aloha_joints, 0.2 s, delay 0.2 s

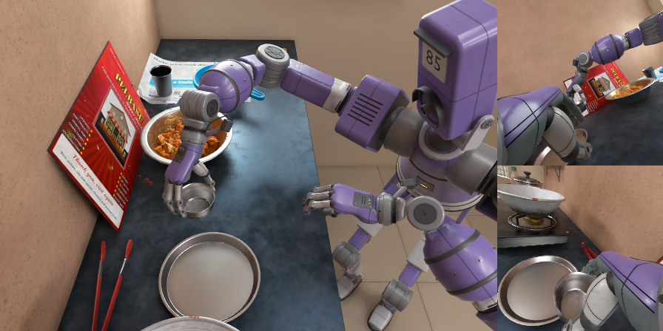R joints -14 114 57 85 114 -56 17, 603 -335 974, -2 34 -94, 100 4 0, 79, tips 14 0 124, 22 94 125, 4 94 126, -13 88 122. L joints 111 33 -65 136 -137 52 -123, 419 -119 981, 19 -59 -79, -48 64 -60, 38, tips 15 -21 124, 21 -73 125, 4 -73 126, -13 -74 122. Torso joints 262. Camera 899 128 1652, -49 -49 -72, -71 71 1
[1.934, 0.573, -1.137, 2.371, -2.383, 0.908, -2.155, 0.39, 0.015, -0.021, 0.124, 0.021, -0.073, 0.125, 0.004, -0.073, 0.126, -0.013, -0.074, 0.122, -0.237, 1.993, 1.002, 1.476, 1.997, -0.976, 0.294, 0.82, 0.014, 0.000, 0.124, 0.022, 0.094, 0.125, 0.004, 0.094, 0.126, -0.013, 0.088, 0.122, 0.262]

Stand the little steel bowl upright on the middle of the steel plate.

[1.934, 0.574, -1.137, 2.370, -2.383, 0.907, -2.156, 0.40, 0.015, -0.021, 0.124, 0.021, -0.073, 0.125, 0.004, -0.073, 0.126, -0.013, -0.074, 0.122, -0.375, 2.231, 1.050, 1.352, 2.111, -0.887, 0.235, 0.67, 0.015, 0.015, 0.125, 0.020, 0.083, 0.126, 0.003, 0.091, 0.126, -0.013, 0.087, 0.122, 0.262]
